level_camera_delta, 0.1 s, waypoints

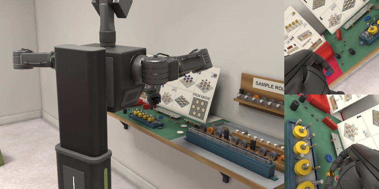R 61 558 1736, 15 99 -4, 19 1 98, 4, tips 14 27 90, 16 49 91, 6 37 56, -9 35 50, -18 34 45. L -249 489 1872, 0 100 0, -79 0 -62, 25, tips 13 -13 105, 13 -65 105, 6 -36 62, -8 -34 56, -18 -32 50. Base. Camera 640, 0 27 96, 100 -1 0

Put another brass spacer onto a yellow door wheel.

R466516510501495500496t500504499i500497499m500500500r500500500l501500501 L500500500500500500499t500500500i500501501m500500500r500500500l500500499 B500500500
